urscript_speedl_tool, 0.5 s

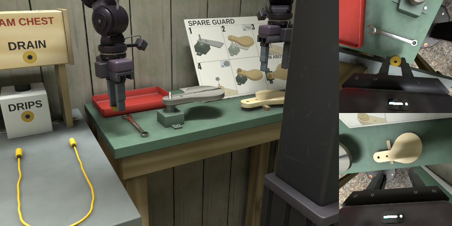R 315 193 909, 0 100 0, 91 0 40, 70. L -139 250 741, 0 100 0, 60 0 -80, 29. Base. Camera 330, -1 35 94, 100 2 0

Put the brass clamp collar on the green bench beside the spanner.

speedl(in_tool([0.000, 0.001, 0.001, 0.00, 0.00, 0.00]), a=5) # right
rq_move(93) # right
speedl(in_tool([-0.001, 0.000, 0.121, 0.00, 0.00, 0.00]), a=5) # left
rq_move(254) # left
set_base([0.000, 0.000, 0.000])
